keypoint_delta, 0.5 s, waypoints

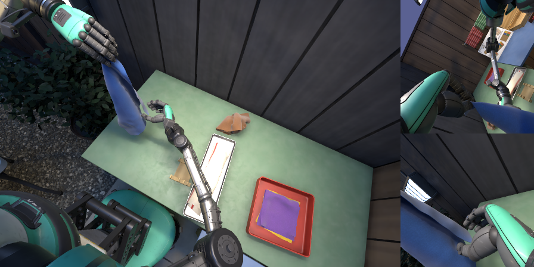R -177 621 395, -92 26 30, 32 1 95, 37, tips 15 21 125, 21 73 125, 4 73 125, -12 74 122, -27 75 109. L -229 367 385, 56 82 -5, -56 42 71, 0, tips 13 -41 124, 21 -48 125, 4 -48 126, -13 -47 122, -28 -49 109. Base. Camera 1560, 5 90 43, 100 -5 0

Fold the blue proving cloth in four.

R485503501503501515505501505t500499499i500500500m500500500r500500500l500500500 L500500500t505478491i499510496m501508496r500499500l500500500 B500500500
